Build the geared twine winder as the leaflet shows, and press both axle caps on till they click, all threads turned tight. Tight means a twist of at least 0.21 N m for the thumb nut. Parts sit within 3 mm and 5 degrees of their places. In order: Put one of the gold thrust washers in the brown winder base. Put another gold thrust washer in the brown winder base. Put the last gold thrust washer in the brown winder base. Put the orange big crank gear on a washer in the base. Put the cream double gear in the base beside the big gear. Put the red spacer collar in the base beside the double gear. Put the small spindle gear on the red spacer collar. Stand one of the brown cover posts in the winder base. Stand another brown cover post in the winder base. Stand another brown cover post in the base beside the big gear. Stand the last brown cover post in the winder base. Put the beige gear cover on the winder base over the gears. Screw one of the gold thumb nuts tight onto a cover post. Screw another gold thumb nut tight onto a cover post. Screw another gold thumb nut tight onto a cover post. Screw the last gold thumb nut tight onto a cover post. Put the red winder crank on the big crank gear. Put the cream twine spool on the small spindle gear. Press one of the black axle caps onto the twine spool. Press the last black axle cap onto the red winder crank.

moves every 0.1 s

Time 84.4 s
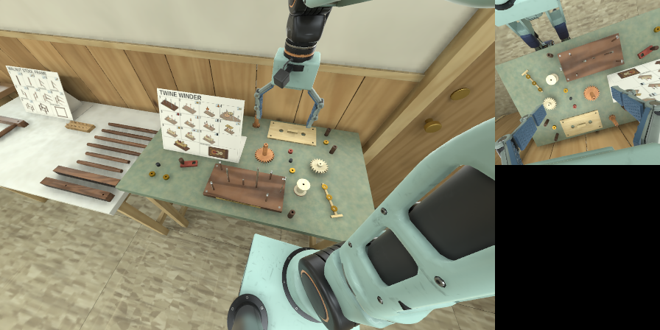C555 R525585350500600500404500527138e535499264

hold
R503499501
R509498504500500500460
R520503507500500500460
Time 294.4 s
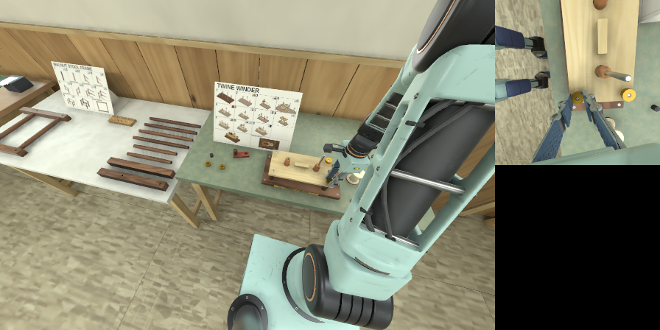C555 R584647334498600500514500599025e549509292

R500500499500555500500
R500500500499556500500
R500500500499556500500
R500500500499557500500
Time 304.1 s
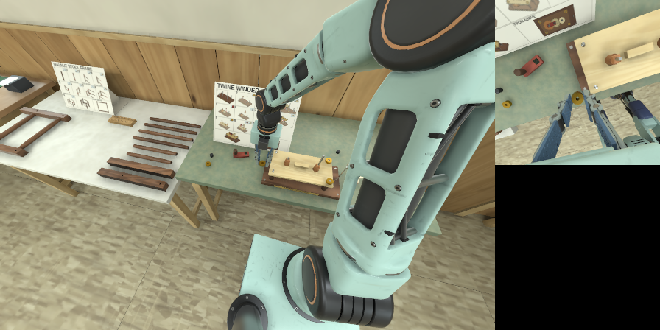C555 R516638351500600500598500479027e539509292

R530496491499462499500e514494488
R525499492500471499500
R517502495500484500500
R510504497
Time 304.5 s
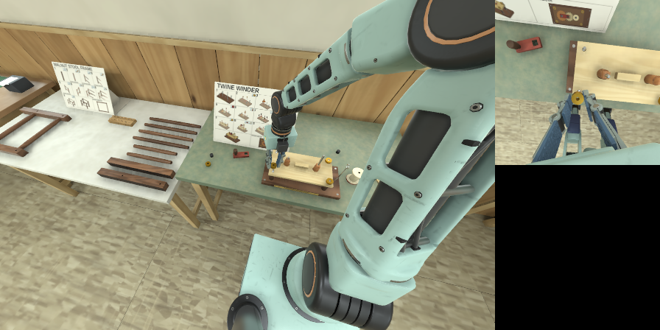C555 R525638348500600500599500515027e545507288

R504505498e506502503
R502504500500500499500e506502504
hold
R499501500500500500500
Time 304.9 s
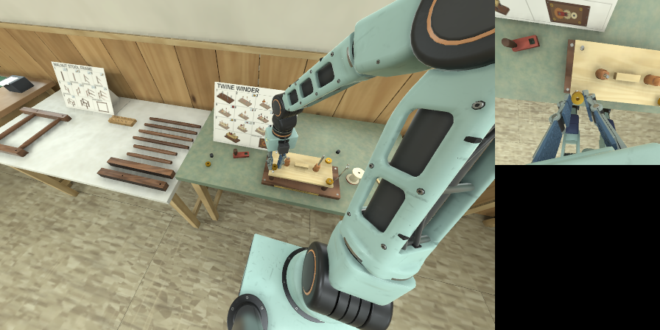C555 R526640347501600499599499515027e547508289

hold
R500500500
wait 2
R500502501
R500504501501500501500e506502502
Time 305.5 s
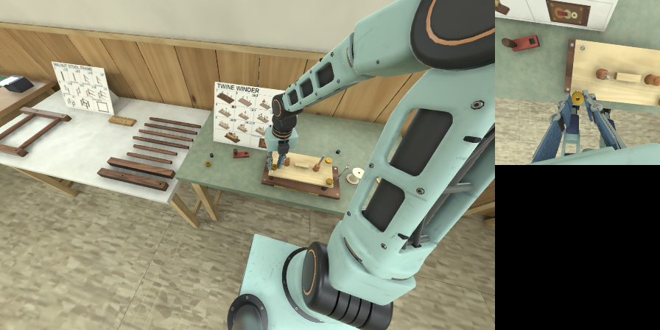C555 R526640348501600499599499515027e547508290

R500506501e508503503
R500507500501500501500e507503504
R500507500e504503504
R500507500e501503505
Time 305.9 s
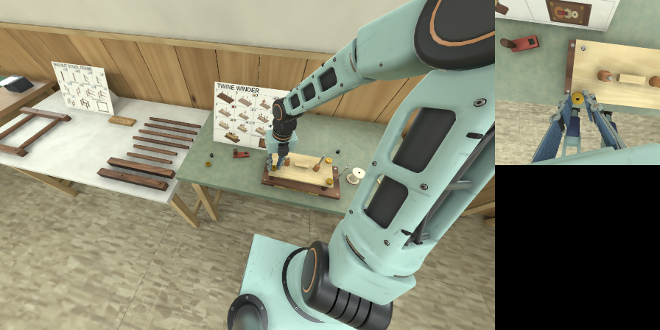C555 R526643348500600501599500515027e550509291

R500507499
R500506500
R500504500
hold
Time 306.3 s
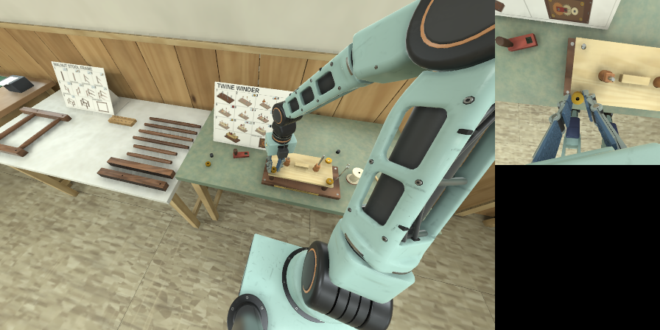C555 R526646348500600501599500515027e550510293

hold
R501500500500524500500
R501500500500548500500
R501500500500556500500
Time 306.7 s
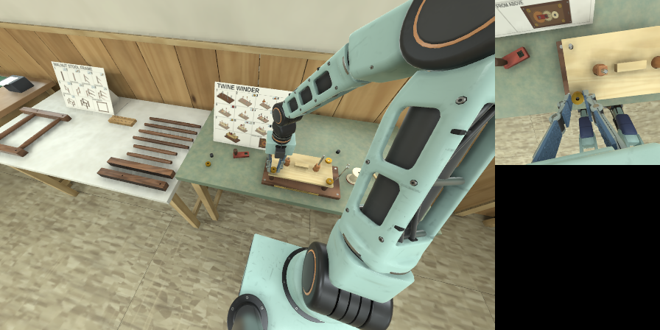C555 R526646348500600501598501480027e547510293

R501500500501557500500
R501500500501557500500
R501500500500558500500
R501500500500557500500
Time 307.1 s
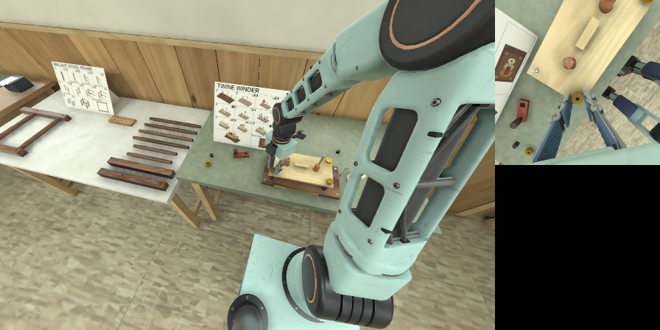C555 R526646348500600501548501412027e541509292

R501500499500557499500
R501500499500558499500
R501500499500558500500e483500499
R501500499500556500500
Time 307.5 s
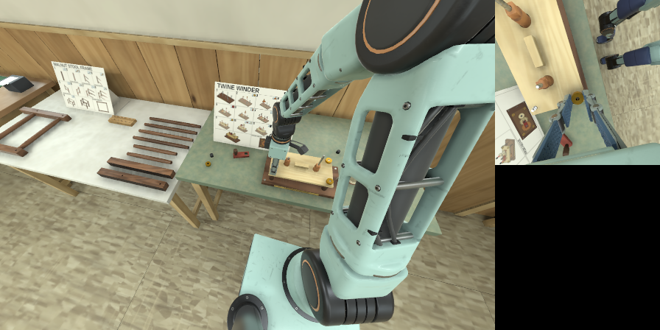C555 R526646347500600500464501407027e534508291

R501500499500556499500
R501500499499558499500
R501500499499557500500
R500500499500556500500
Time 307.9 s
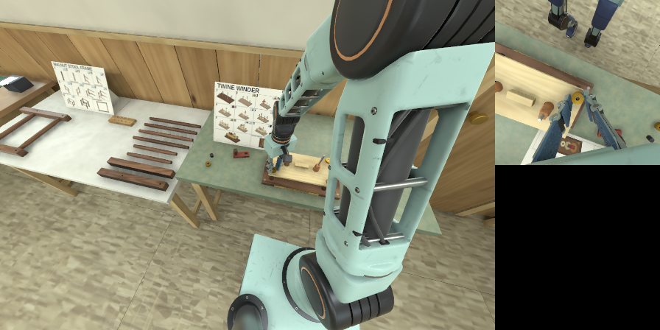C555 R526646347501600499406500467027e529509291

R500500499500557500500
R500500499500558500500
R500500499500558500500
R500500499500556500500
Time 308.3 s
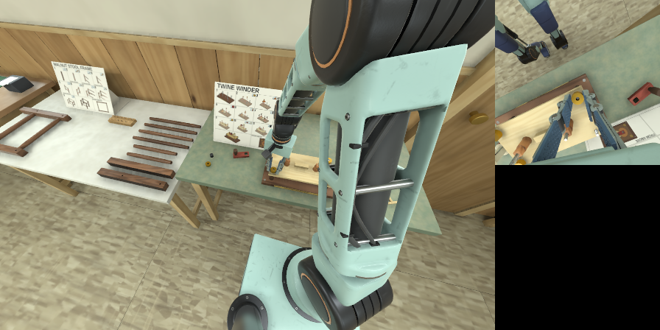C555 R526646347500600499414500551027e523509290

R500500499500556500500e482504498
R500500500499558500500
R500500500500557500500
R500500500500557499500
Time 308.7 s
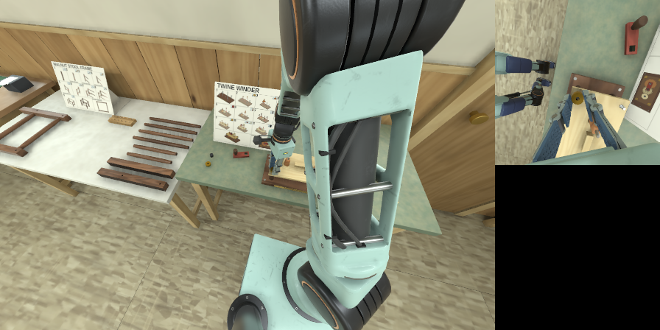C555 R526646347498600500483500598027e516511290

R500500500500557499500
R500500500500557500500
R500500500500557500500
R500500500500558500500
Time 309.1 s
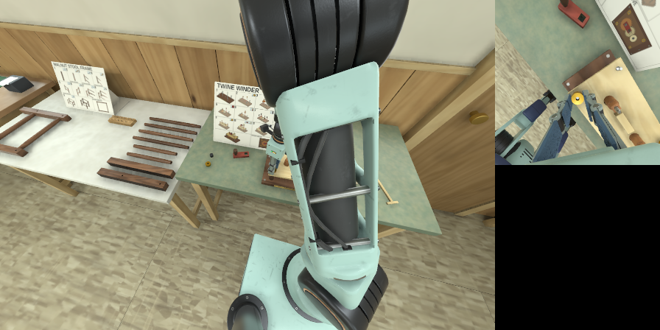C555 R526646348498600501564500577027e509513289

R501500500499557500500
R501500500499557500500
R501500500500557499500e473513498
R501500500500557499500
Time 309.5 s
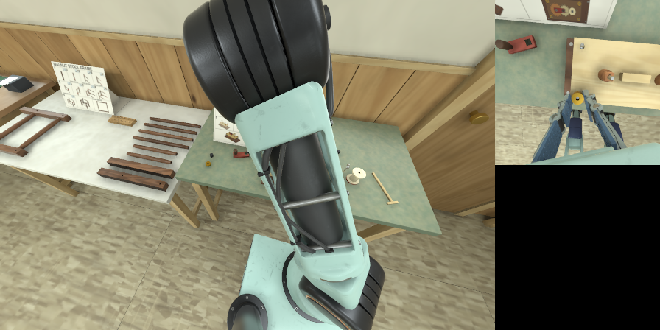C555 R526646348499600501600501501027e499517288

R501500500500554499500e460525499
R501500500500533499500e466523499
R501500500500511499500
hold
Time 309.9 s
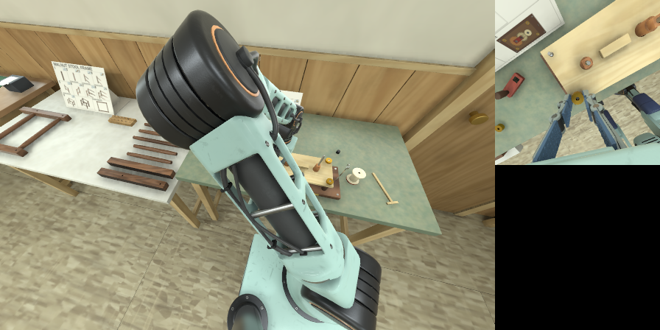C555 R526646348500600502587501451027e488524288

hold
R500500500500496500510
R500500499500490500500
R500500499500472499500
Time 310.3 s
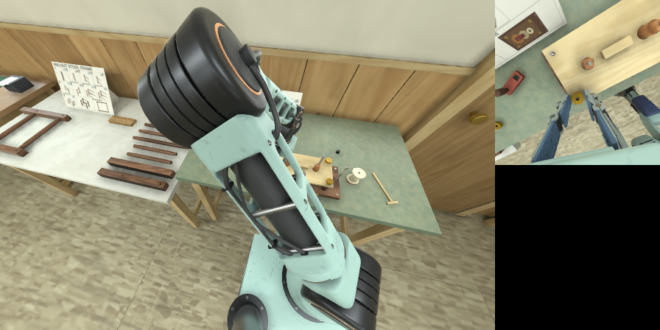C555 R526646348499600502590501457037e489523288

R500500499500453499500
R500500500499445500500
R500500500499443500500
R499500500500443500500
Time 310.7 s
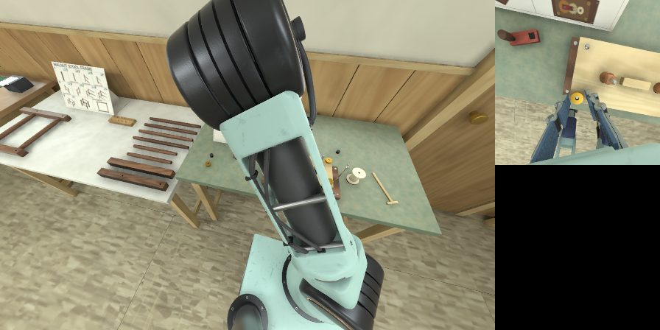C555 R526646347499600500594500533037e498517288

R500499500500443501500e521490501
R500499500500443501500
R500500500500444500500
R500500500500443500500
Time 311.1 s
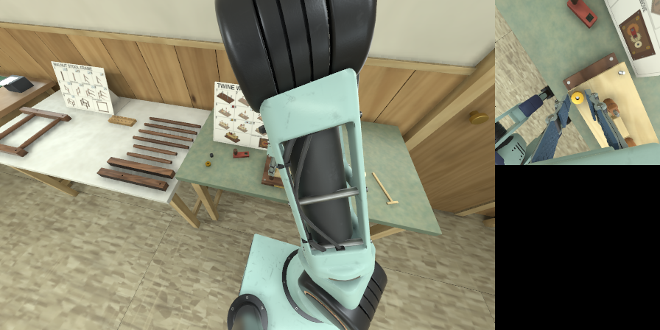C555 R526646347499600500536501593037e507513289

R500500500500444500500
R500500500500444500500
R500500499500442500500
R500500500500443500500
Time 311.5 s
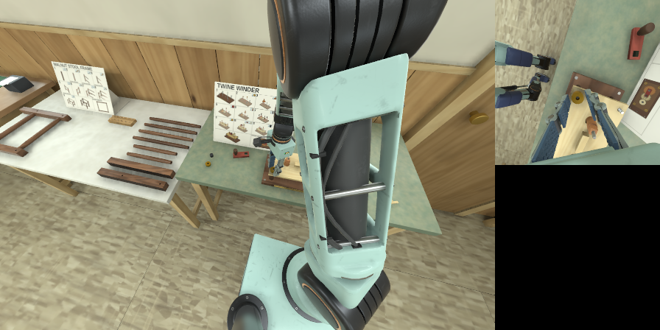C555 R526646347500600499453500588037e516511290

R500500500499443500500
R500500500499445500500
R500500500500444501500e512497501
R500500500500443501500
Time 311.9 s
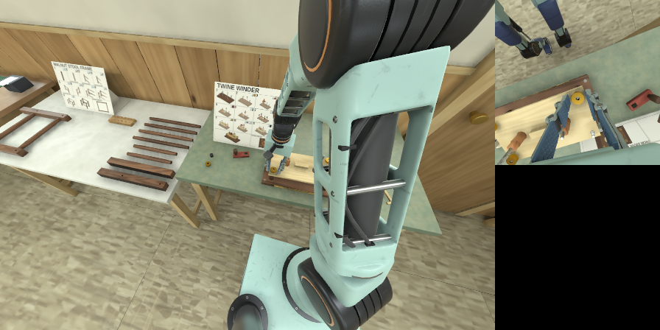C555 R526646347500600499402500522037e522510291

R500500499500442500500
R500500500500443500500
R500500500500444500500
R500500500500444500500
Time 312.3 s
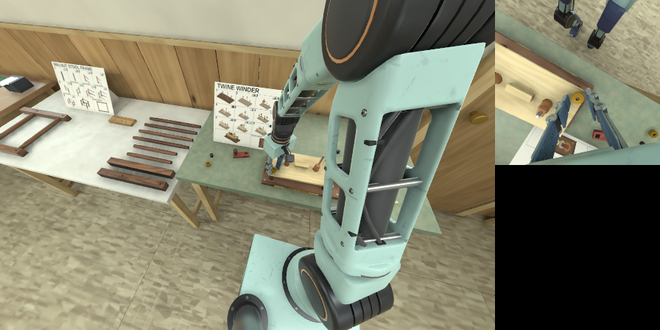C555 R526646347501600500421501439037e528509291

R500500500500444500500
R500500500500443500500
R501500500500443500500
R500500500499443500500
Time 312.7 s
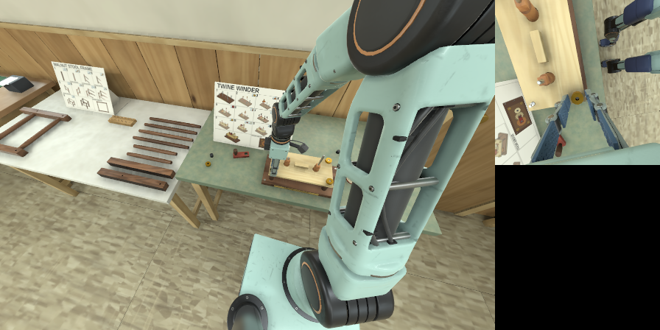C555 R526646347501600501495501400037e534508291

R500500500499444500500e510501501
R500500501500444500500
R500500500500444501500
R500500500500443501500
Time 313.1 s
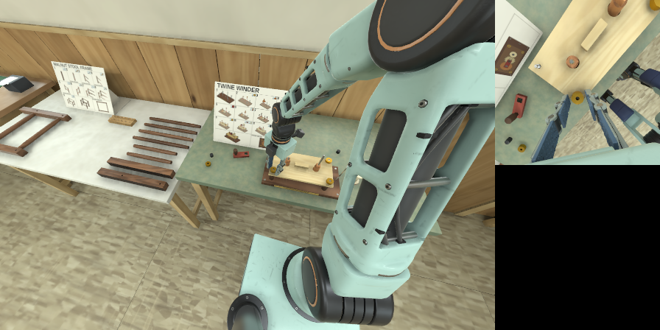C555 R526646347500600501573500431037e540509292

R500500500500447500478
R500500500500466500500
R500500500500488500500
hold
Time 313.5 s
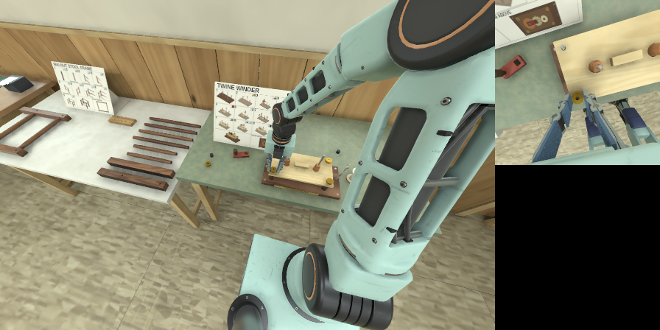C555 R526646347500600501597500477026e544509292

hold
R500500500500525500500
R500500500500549500500
R500500500500557500500
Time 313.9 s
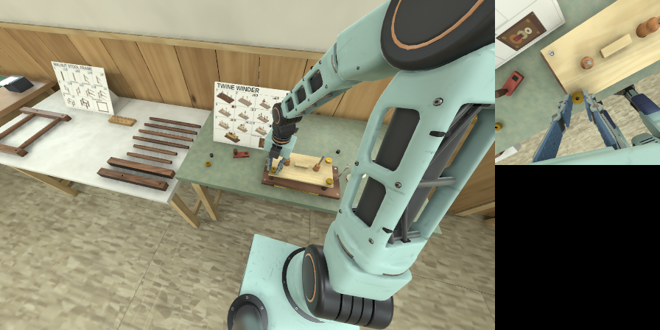C555 R526646347500600501583501444026e541509292

R501500500500557500500
R501500500500557499500e482499498
R500500500500557499500
R500500499500558499500
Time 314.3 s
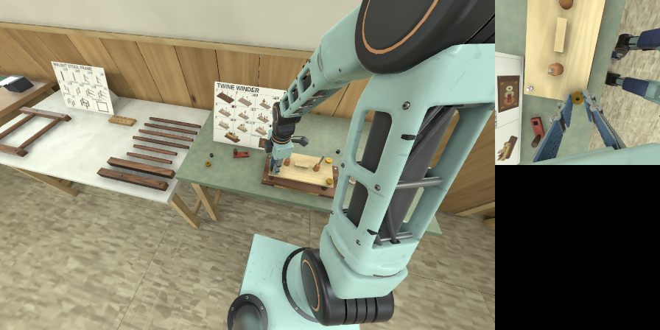C555 R526646347501600500510500401025e535508291

R500500499500557500500
R500500500500558500500
R500500500500558500500
R500500500500558499500
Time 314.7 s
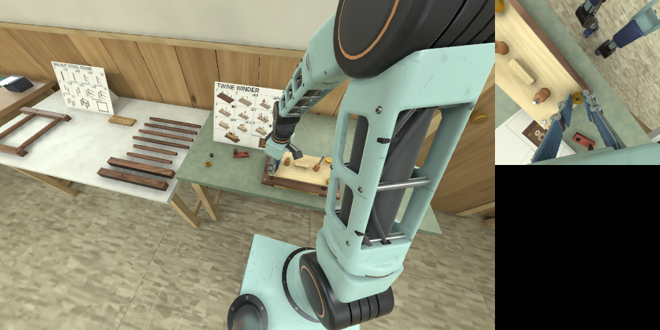C555 R526646347501600500431500428025e529509291

R500500500500558499500e483501499
R500500500500557500500
R500500500500557500500
R500500500500557499500
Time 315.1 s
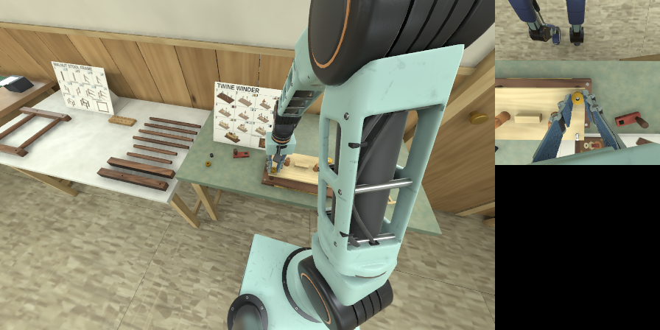C555 R526646347500600499400500507025e523510291

R500500500500558499500
R500500500500557500500e483503498
R501500500500556500500
R501500500500557499500
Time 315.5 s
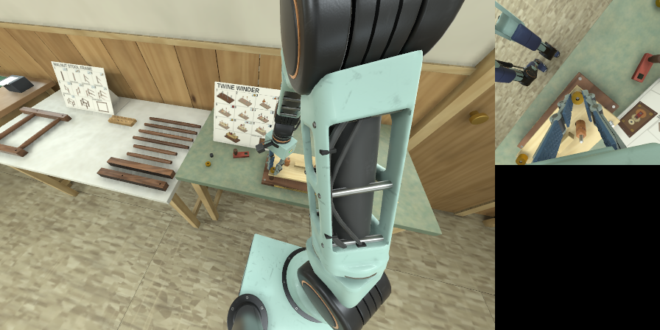C555 R526646347499600499441500581025e516511290

R501500500500558499500
R501500500500558499500
R501500500500558499500
R501500500500557499500
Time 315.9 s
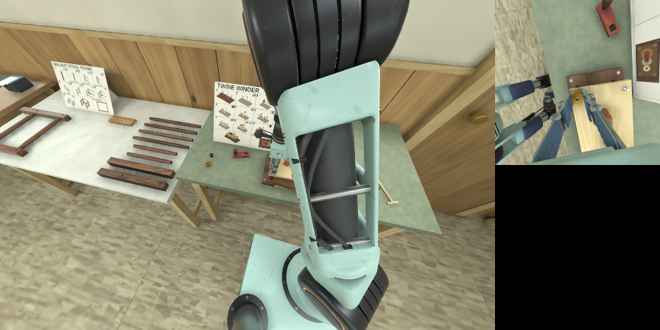C555 R526646348498600500524500597025e509513289

R501500499499558500500e476509498
R501500499499557500500
R501500499499557499500
R501500499499557499500
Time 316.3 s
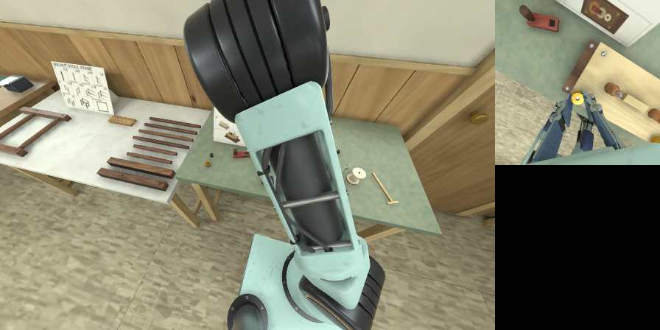C555 R526646348498600501590501544025e499517288

R501500499500558499500
R501500499500557499500
R501500499499554500500e470521499
R500500499499533500500
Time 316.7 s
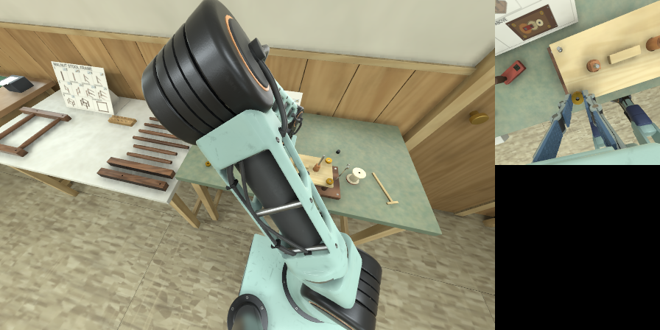C555 R526646348499600502592501461025e488523288

R500500499500512499500
hold
hold
R500500499499496500512
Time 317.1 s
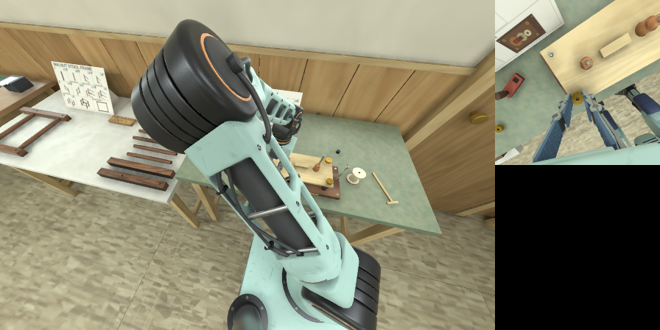C555 R526646348500600502587501451025e486525287

R500500499499490500500
R500500500500471500500
R500500501500452500500
R500499500500443500500
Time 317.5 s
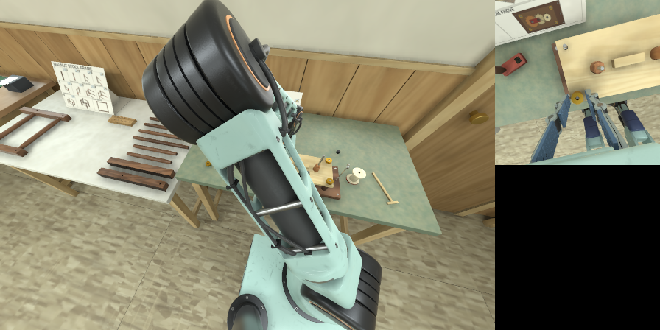C555 R526646347499600501600501491037e492521288

R500499500500442500500e522486502
R500500500500441500500
R500500500500441500500
R500500500500441500500
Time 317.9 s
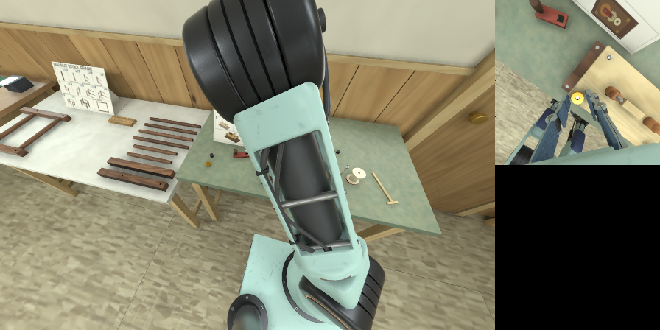C555 R526647347499600500569501572037e502516289

R500499500500443500500
R500499500500442500500
R500500500500441501500
R500500500500443501500e516496502
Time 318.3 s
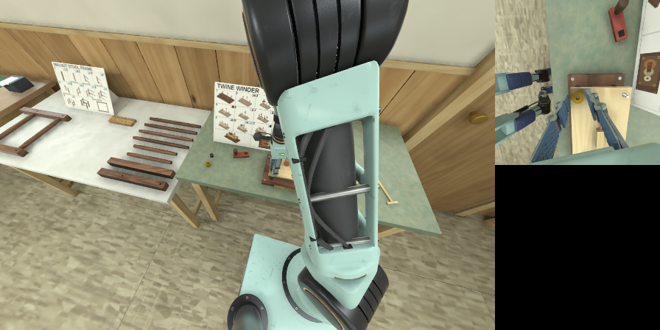C555 R526647347499600499488500599037e511512290

R500500500500443500500
R500500499500442500500
R500500500500441500500
R500500500500442500500
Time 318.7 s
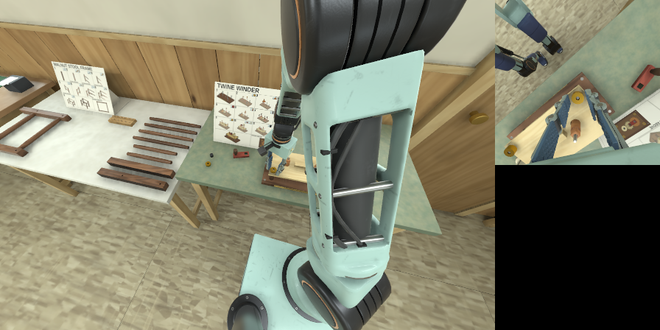C555 R526646347500600499415500553037e518510290

R500500500500443500500
R500500500500442500500
R500500500499441500500
R500500500499441500500
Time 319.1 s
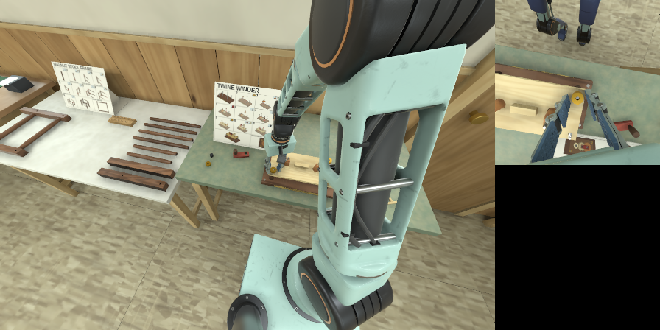C555 R526646347501600499405501468037e525509291

R501500500500443500500
R501500499500442500500e511498500
R500500500500441501500
R499500501500442501500
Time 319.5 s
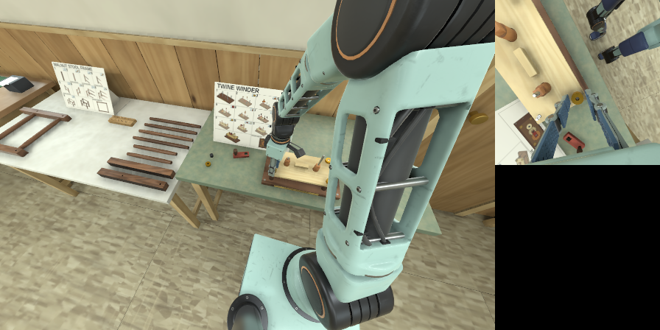C555 R526646347501600500464500407037e531509292

R500500500500441500500
R500500500500441500500
R500500500500442500500
R500500500500443500500
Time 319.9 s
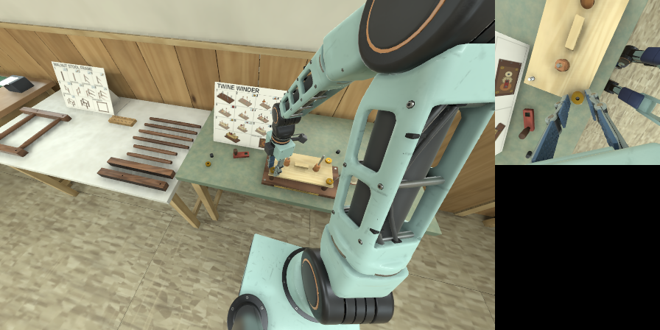C555 R526646347501600501551500414037e537509292

R500500500500447500478e511501501
R500500500500465500500
R500500500500487500500
hold
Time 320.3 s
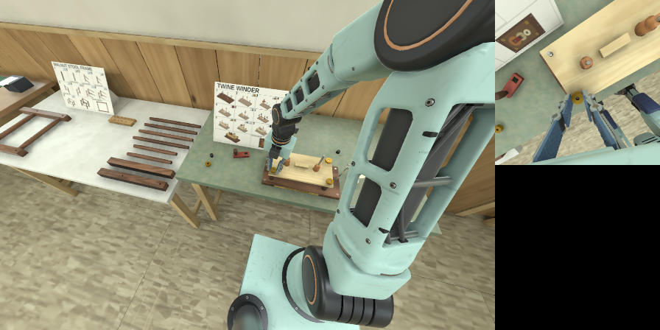C555 R526646348500600501588500452025e541509292

hold
R500500500500525500500
R500500500500550500500
R500500500500558500500
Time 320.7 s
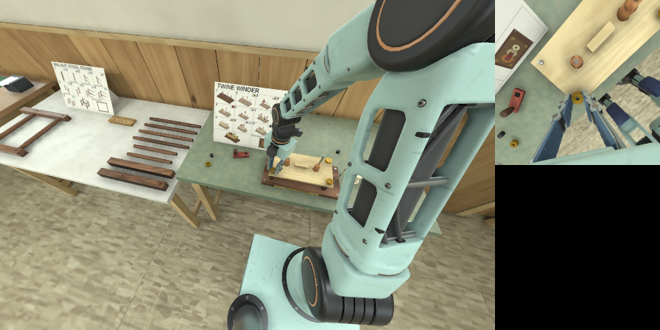C555 R526646348501600501565500424025e538509292

R500500500500559500500
R500500500500559500500
R500500500500560500500e483500498
R500500500500560500500
